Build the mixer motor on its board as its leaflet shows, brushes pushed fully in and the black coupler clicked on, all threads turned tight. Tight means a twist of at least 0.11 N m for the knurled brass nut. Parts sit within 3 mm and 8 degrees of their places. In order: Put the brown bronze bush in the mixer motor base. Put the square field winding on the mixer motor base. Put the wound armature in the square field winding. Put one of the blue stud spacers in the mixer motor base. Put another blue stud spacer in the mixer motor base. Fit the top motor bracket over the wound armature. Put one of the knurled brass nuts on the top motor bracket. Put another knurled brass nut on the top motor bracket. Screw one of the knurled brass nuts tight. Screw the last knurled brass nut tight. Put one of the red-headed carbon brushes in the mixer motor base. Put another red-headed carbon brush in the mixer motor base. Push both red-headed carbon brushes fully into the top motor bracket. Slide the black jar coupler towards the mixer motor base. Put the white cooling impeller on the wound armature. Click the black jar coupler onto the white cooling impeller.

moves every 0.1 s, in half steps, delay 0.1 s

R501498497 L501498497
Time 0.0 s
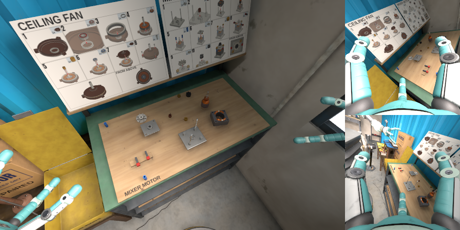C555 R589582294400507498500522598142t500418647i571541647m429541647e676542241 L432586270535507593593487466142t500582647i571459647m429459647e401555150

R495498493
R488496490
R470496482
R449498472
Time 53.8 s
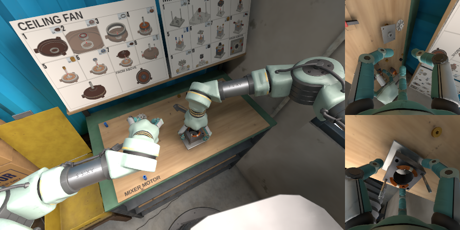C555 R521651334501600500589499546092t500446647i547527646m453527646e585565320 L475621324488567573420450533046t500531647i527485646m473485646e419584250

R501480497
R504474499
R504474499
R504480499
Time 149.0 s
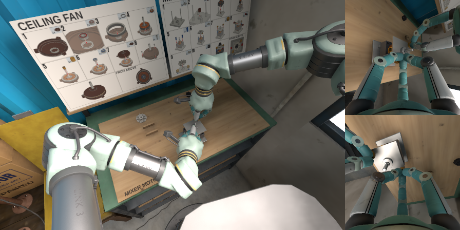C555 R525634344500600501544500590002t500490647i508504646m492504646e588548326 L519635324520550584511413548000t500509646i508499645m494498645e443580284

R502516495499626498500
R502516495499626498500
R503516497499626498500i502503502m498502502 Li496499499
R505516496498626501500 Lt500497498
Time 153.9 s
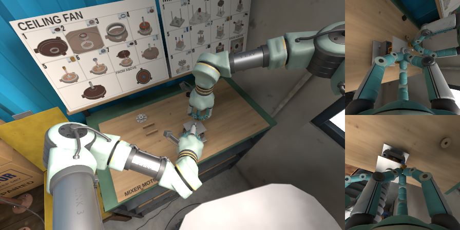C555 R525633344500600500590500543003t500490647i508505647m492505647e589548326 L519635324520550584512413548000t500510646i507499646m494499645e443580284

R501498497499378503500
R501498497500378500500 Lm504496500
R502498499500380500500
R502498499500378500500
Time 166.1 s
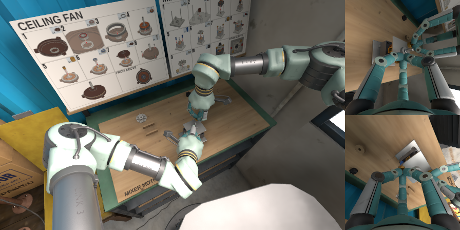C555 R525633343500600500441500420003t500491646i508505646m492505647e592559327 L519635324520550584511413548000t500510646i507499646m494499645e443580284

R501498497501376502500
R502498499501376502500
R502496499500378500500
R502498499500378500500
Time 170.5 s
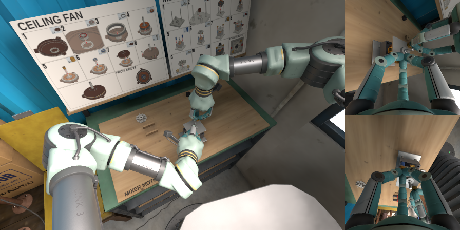C555 R525634344500600500507500400002t500490646i508503647m493504647e591557327 L519635324520550584512413548000t500510646i508499646m494499645e443580284

R501518497499626498500i501506502
R501518497499626498500
R501518497500624500500
R501516497500626500500i502507503m495504503
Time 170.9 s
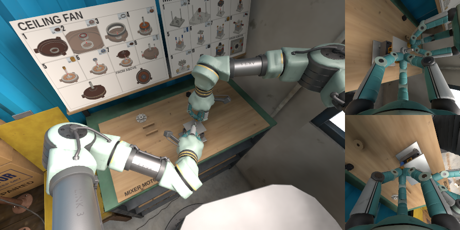C555 R525634344500600500433500425002t500490646i508503646m493504646e592561327 L519635324520550584512413548000t500510646i508499646m494499645e443580284

R501516497499626498500
R501516497499626498500
R501516497499618498500i502508503m495504503
R501516497499582498500
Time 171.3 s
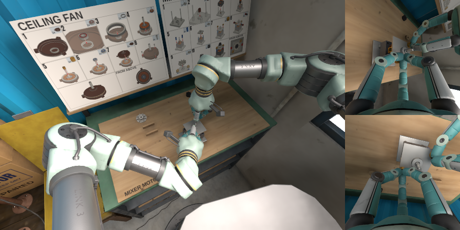C555 R525635344500600500400500496002t500490646i507503646m492504646e593565327 L519635324520550584512413548000t500510646i508499646m494499645e443580284

Ri503508503
Rm495505503
Ri503509503
hold
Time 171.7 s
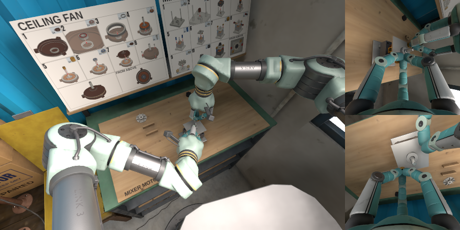C555 R525635344500600500405500530002t500490646i507504646m492504646e593568327 L519635324520550584512413548000t500510646i508499646m494499645e443580284

R501508497i504509503
R501494497500502500500
R502488499500478500500i504509503
R500488500500436500500i502501501m495504503
R501492497500400500500i499495498m500499500
R501496497501384502500i498493498m503497498
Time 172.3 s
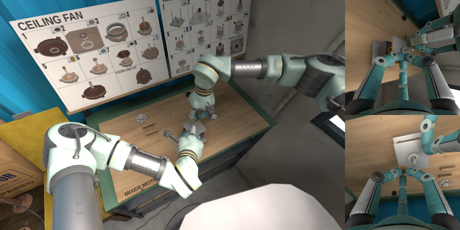C555 R525633344500600500401500515011t500490646i510512649m488508649e593566327 L519635324520550584511413548000t500510646i507499646m494499645e443580284

R501496497499380503500m504497497
R502496499498380501500m503498498
R501498497500380500500
R499498498501380502500
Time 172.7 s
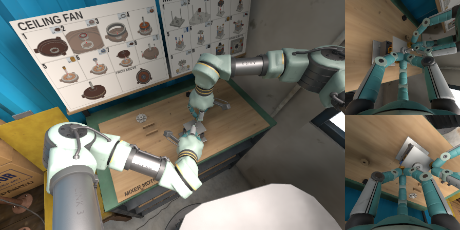C555 R525633343500600500418500442004t500490646i509505647m491506647e593561327 L519635324520550584512413548000t500510646i507499646m494499645e443580284

R501498497501380502500
R502498499500380500500
R502498499500378500500
R502498499498378501500
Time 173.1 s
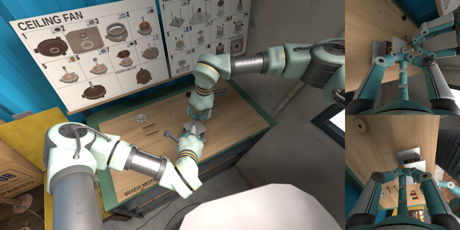C555 R525633343500600500482500402004t500490646i509505647m491505646e592557327 L519635324520550584512413548000t500510646i507499646m494499645e443580284

R502496499499380503500
R502498499501380502500
R501498497501380502500
R499498498501378502500
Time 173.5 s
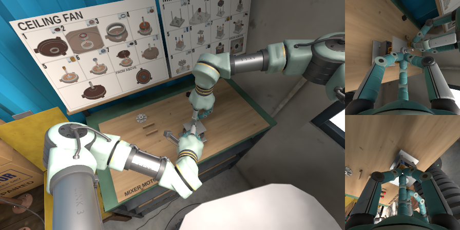C555 R525633344500600500557500418004t500490646i509505647m491505646e591554327 L519635324520550584511413548000t500510646i507499646m494499645e443580284

R499498498498378501500
R502498499500380500500
R502498499500380500500
R502498499501380502500
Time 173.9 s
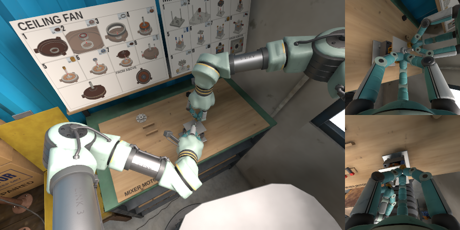C555 R525633344500600500598500482004t500490646i509505647m491505646e590551326 L519635324520550584511413548000t500510646i507499646m494499645e443580284

R501498497499378503500
R501498497499380503500
R501498497500380500500
R502498499500380500500
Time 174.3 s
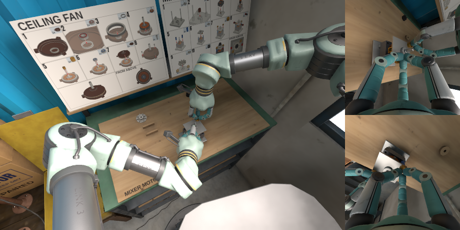C555 R525633343500600500582500557004t500490646i509505647m491505646e589549326 L519635324520550584511413548000t500510646i507499646m494499645e443580284

R502498499500378500500
R502498499499378503500
R499498498499378503500
R501498497501380502500
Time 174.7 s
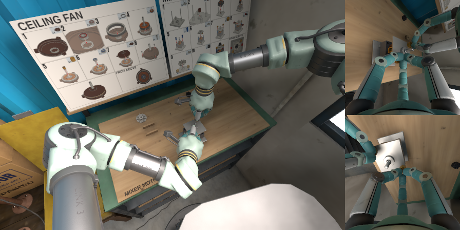C555 R525633344500600500518500598004t500490646i509505647m491505646e589548326 L519635324520550584511413548000t500510646i507499646m494499645e443580284

R501502497500404500500
R502512499500444500500
R500518500
R502518499
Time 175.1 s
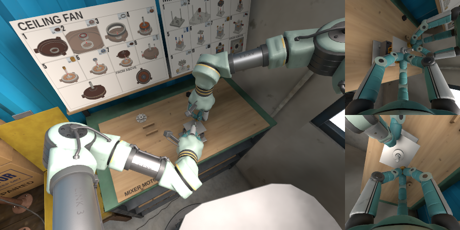C555 R525634343500600500457500590004t500490646i509505647m491505646e588547326 L519635324520550584511413548000t500510646i507499646m494499645e443580284

R503516497500524500500
R503516497499566498500m501501501
R503516497499602498500i500502501
R503516497497620499500
